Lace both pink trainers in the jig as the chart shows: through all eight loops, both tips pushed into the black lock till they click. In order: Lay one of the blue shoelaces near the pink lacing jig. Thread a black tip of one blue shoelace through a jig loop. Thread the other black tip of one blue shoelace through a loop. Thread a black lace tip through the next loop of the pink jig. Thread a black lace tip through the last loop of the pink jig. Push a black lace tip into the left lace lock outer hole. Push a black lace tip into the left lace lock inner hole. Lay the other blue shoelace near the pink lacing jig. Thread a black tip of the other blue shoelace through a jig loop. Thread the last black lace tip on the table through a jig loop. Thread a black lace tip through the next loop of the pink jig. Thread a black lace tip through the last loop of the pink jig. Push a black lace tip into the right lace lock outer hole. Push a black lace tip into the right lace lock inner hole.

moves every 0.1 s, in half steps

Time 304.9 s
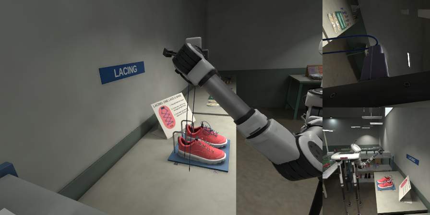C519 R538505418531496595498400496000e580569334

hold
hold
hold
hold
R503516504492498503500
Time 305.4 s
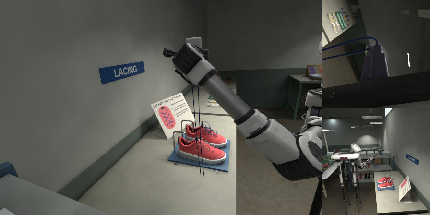C519 R538505418531496595499400497000e580569334

R503532506483498507500
R501546496477496507500
R499552480475494508500
R494546456481492505500e528494470
R487536437486490502500e532498467
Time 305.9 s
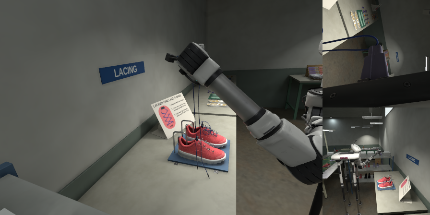C519 R537516413525515595504401515000e584567329

R482534422490488501500e533500465
R481534414490486503500
R480538408490484503500
R478542408488482502500
R479544412486480500500e540504468
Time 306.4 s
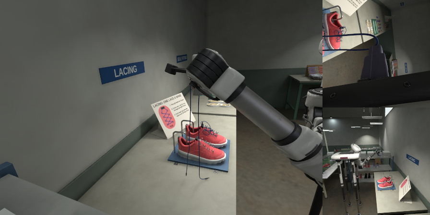C519 R532526390511525596503403525000e593569320

R478546416486480500500e542502470
R470554420486476500500e546502469
R460566421484470500500e544510471
R451576426482464499500e543512474
R444586437479460497500
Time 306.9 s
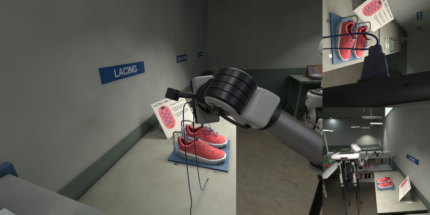C519 R522543370486538591493408537000e605571312

R437594457477454493500
R432604476475450492500
R426614493474448490500e528500484
R426618507474446488500
R434614520476448487500
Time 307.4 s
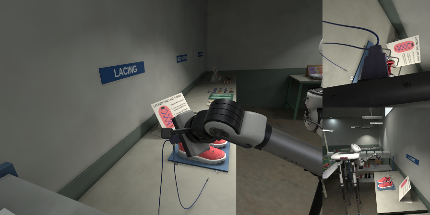C519 R504572366455559567465419548000e612572309

R442610535480454487500
R448612548484456486500
R452616560486458484500
R462618568486460484500
R474614571487462484500
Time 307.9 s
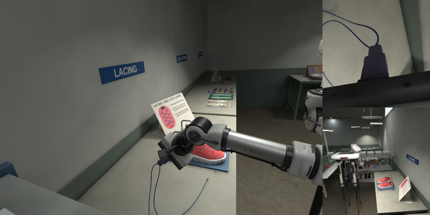C519 R492602380444574538438433540000e605566313

R488606570490468485500
R498600571492472485500
R503600572492474485500
R507598572494474485500
R512592567494478485500
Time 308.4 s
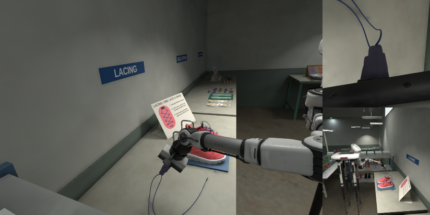C519 R492629398449584519421445526000e589564324

R515582558496482486500
R518572552496486488500
R519566548496488488500
R519564546496488488500
R519564544496488488500
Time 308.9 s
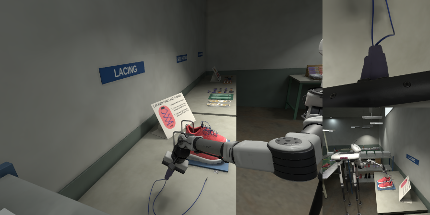C519 R496647411457590510412455518000e578570336

R519560544498490488500
R518554538499490490500
R515544532499492492500
R509532523499494494514
R506518511
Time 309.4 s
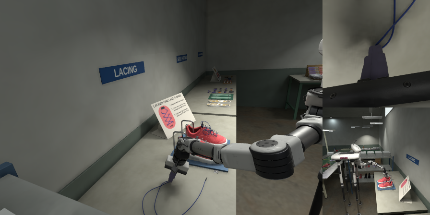C519 R500659419463593506408463512000e572577345

hold
R500500500
hold
hold
hold
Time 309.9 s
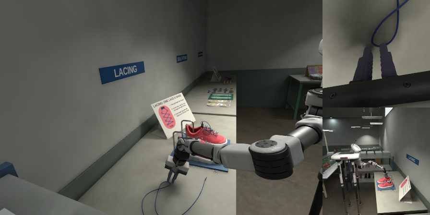C519 R500659420463593506408462512014e572577345

hold
hold
hold
hold
R502482500500500498500
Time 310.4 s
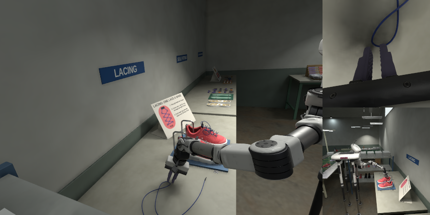C519 R500659420463593506408463512014e572577345

R508462499497500496540
R526436498496504486540
R548418495496506472540
R566406494494508462540
R580408494494512456540
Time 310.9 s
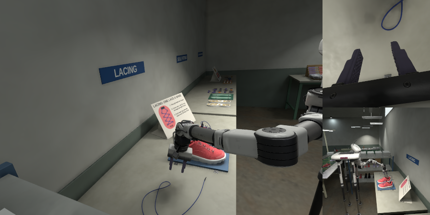C519 R511640419483598504403482517057e573566344

R589410497498512460540
R591412501507512469536
R596412506517512479500
R596416508522512487500
R578434509519510491500
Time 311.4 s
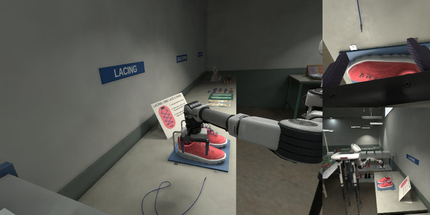C519 R535617420504599516404499528100e580558335

R555456506515508494500
R529478504
hold
hold
hold
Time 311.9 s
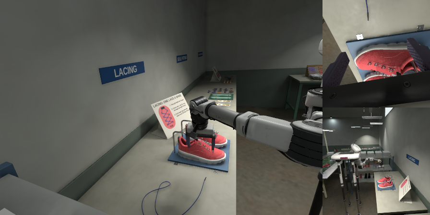C519 R540613420506598520405500530100e583557331

hold
R502522498498504500460
R504550497492508503460
R507578495489514506460
R509596493485518506500
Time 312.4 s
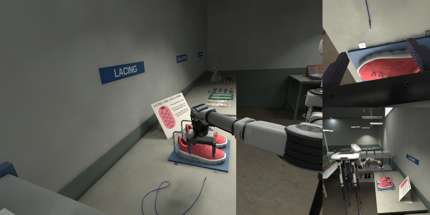C519 R541625420505599514407499537096e582560332

R511612490483518507500
R511616490483520509460e481542519
R509606493487516508460
R507586495491512505460
R504560497494506503460
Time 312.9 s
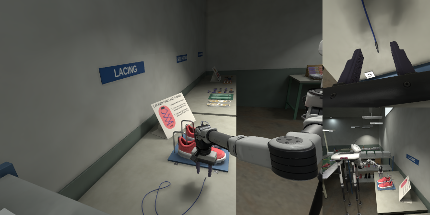C519 R543652418501600501413500550040e578569336

R502538498496504503469
R500518498
R500506500500500500500
hold
hold
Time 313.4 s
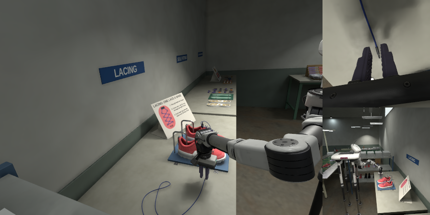C519 R543655418500600501414500550016e577572337

R500510500
R502520502
R502526502
R502524502
R500518500
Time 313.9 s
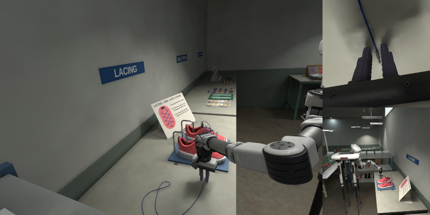C519 R544660418500600501414500550016e577574337

R500512500
R500506500
hold
R500502500500500500484
hold
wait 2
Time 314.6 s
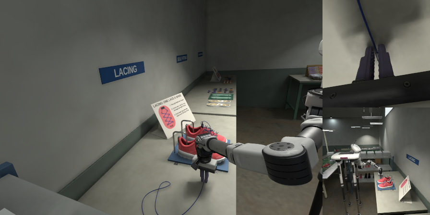C519 R544661418500600501414500550004e576575338

hold
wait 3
R503492504
R507480509
R518468513
R530460514500496500500
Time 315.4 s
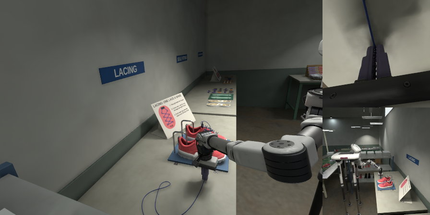C519 R545658419500600501414500550004e576573338

R557456516500492500500
R579456517500490500500
R594460519500488500500
R596464520498486500500e500486500
R595470528496486503500
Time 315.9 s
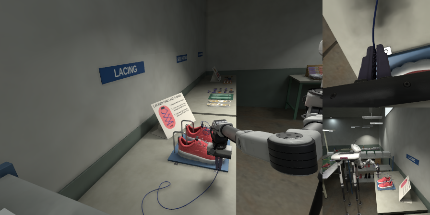C519 R565647424499600500409499542004e577567337

R593476539495486507500
R586480546495486509500
R578482551493484509500
R568484561491476509500
R557484570488464512500
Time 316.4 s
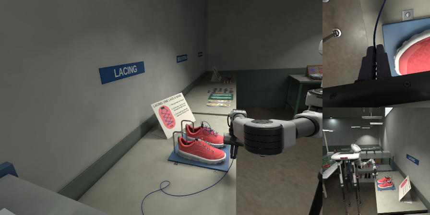C519 R587641436492599493404494527004e567564355

R542486579486450514500
R530486580486444514500
R512486569486452512500
R491486550484464513500
R465486523482480513500
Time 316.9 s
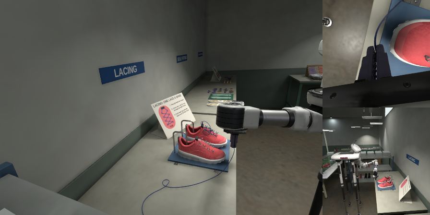C519 R593638454487596475402483488004e560562390

R444486502480494513500
R434486492477504511500e507456523
R432486490479514511500e511448523
R432490494483528511500e510458515
R435494497487540508500e507476505
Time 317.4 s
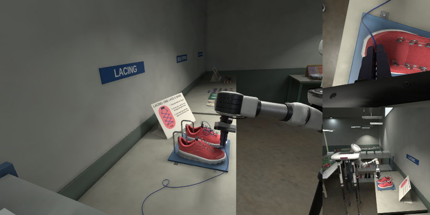C519 R576634454474588460404472499004e562552397

R447500500489538506500
R462506504493530505500
R481510505496518503500
R493508505
hold
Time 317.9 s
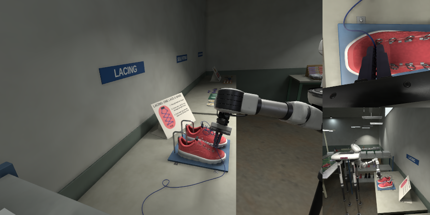C519 R568636454463585462407469522004e562550398

R500502502
hold
hold
R501504504
R501506508
R502508514
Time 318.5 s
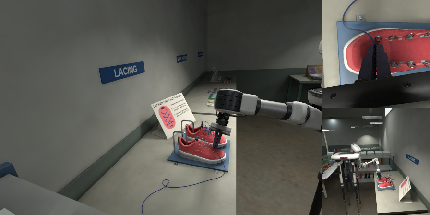C519 R568637456463585462407469522004e562551399

R502508516
R500508516
R500506514
R501504510
hold
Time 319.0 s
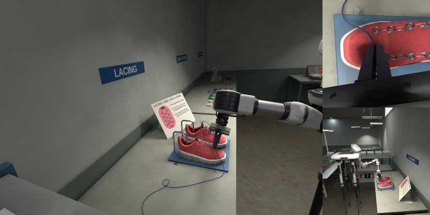C519 R568638459463585462407469522004e562553403

hold
hold
R500500500500500500510
R500500500500500500508
hold
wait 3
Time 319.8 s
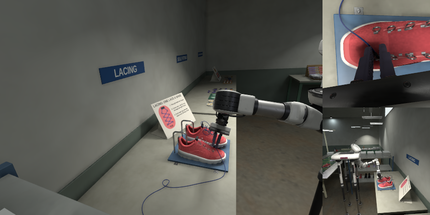C519 R568638459463585462407469522012e562553403

R502496502
R505490503
R507484507
R507484507
R505488505
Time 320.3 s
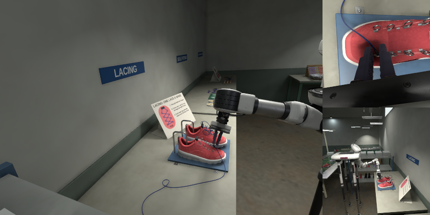C519 R570636460463585462407469522012e563552404

hold
hold
hold
R500504516512504500512
R500510530523510503500
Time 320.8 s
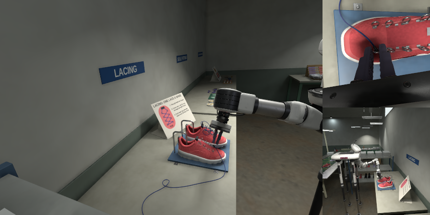C519 R570636463462587467408468522012e563551403

R499516533527512504500
R496520525523510503500
R494522511
R492520499504502501500
R493512497502500500500
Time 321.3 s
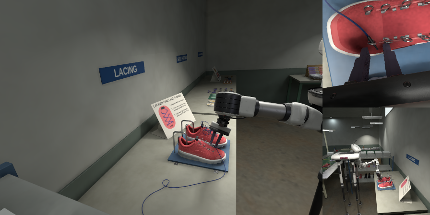C519 R568641466458589481410463523024e562554400

hold
R500500500
R500500500500500500476
R500500500
R500500500
hold
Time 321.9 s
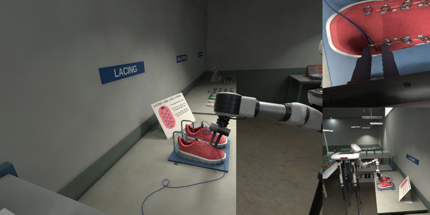C519 R568641466459589481410463523011e561554399

hold
hold
hold
hold
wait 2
R503504510500502502500
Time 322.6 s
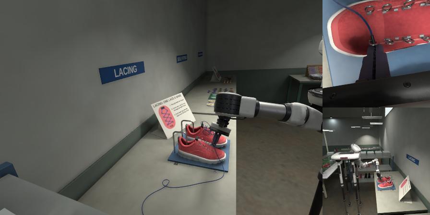C519 R569641466459589481410464522002e561554399

R509510517496504503500
R511518519481514505500
R513526516464524505500
R510530515456530504500
R508526513456528504510
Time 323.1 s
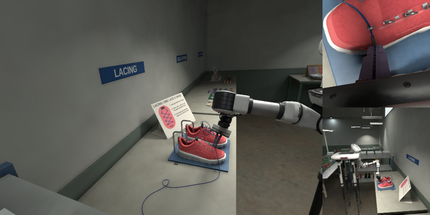C519 R571646471451581467417469547002e564557415

R505514507470518502509
R502504502
hold
hold
hold
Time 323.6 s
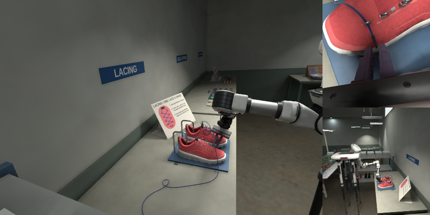C519 R572648471449577463420473554011e566558422

hold
hold
hold
hold
hold
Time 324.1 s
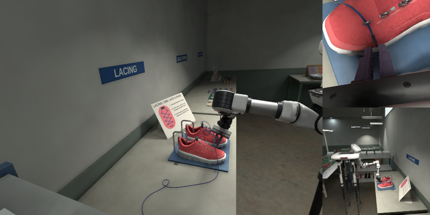C519 R572648471449577463420473554011e566558422

hold
hold
hold
hold
R505490503
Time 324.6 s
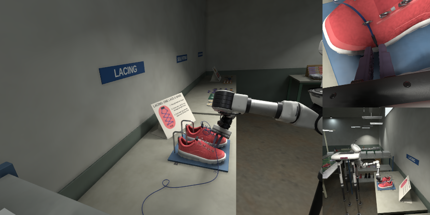C519 R572647471449577463420473554011e566558422

R509478505502500498506
R510464499508498487500
R506454483518494473500
R496450462530490455500e470480355
R488450443538486442500e473500306
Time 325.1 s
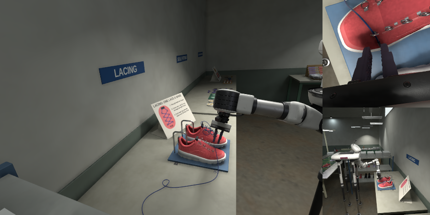C519 R573637467471592474412485546017e563553406

R479460426535488446500
R472472419528492459500
R465492412517498477500
R456506407508500489500
R449520400503502495500
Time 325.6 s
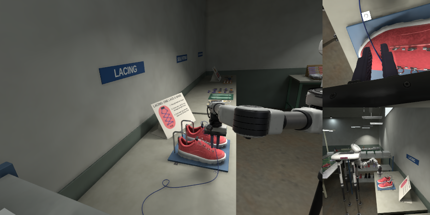C519 R564633444496600492409500541017e565556363

R442526397502502498500
R442526391502502500500
R443524389502502500500
R443522387502504500500
R443522387502504498500e556520417
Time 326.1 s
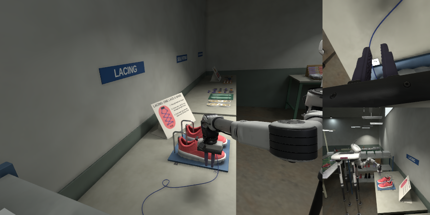C519 R548639416497600494410500544017e578559338

R443520385504502497500e556518429
R443520385504502497500e554512440
R443520387502504500500e549512448
R443520387502504500500e546518455
R443520387502502500500
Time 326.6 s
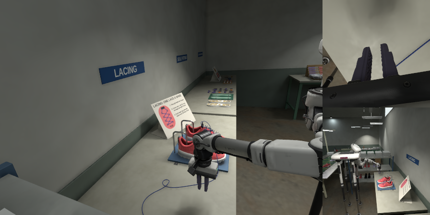C519 R533645386499600497411500546017e591563322

R443520387504502497500
R443520389
R445522391502504500500
R452526406502504500500
R463530427
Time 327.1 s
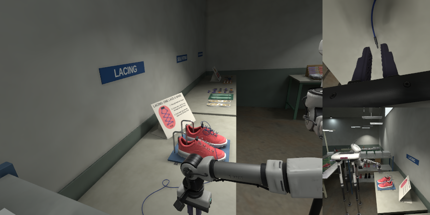C519 R520651358500600500412500548017e597568317

R477530457
R491526481
R497516496
hold
R498500500
hold
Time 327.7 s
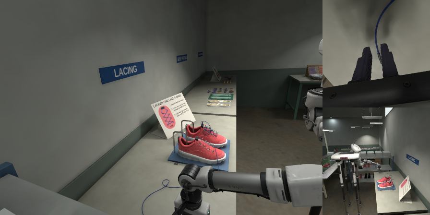C519 R518655354500600500412500548017e597572317

R500500502
R505508507
R508516513502498500500
R509524517
R508526515
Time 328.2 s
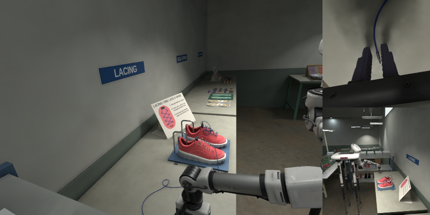C519 R519659357500600501412499548017e597573317

R506522511
R501514506
R500508502
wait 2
R500502498500500500483
hold
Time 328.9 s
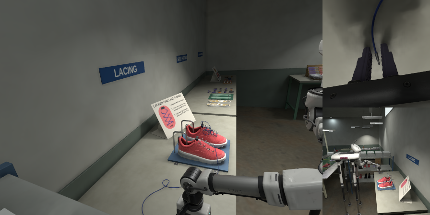C519 R519661358500600501412499548017e596575318

hold
R500502500
hold
hold
hold
hold
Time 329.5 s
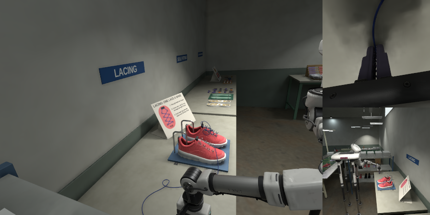C519 R519661358500600501412499547004e596575318

R503492504
R505480509500498500500
R515468520500492500500
R529462532500484500500
R549466547500470500500
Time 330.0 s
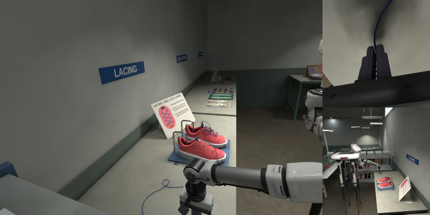C519 R524655363499600501408499540004e598571317

R565472557500456500500
R577476570500446498500e517482489
R582478577502442498500e513486492
R587478580502440498500e506486497
R589478580500438498500e500486500
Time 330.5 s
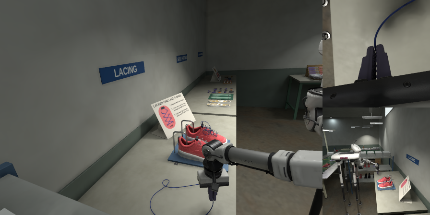C519 R545648382500600501400500491004e601566315

R589478582500438498500
R585480582500438498500
R577480582501442496500
R569484581501444494500
R561486582501444492500
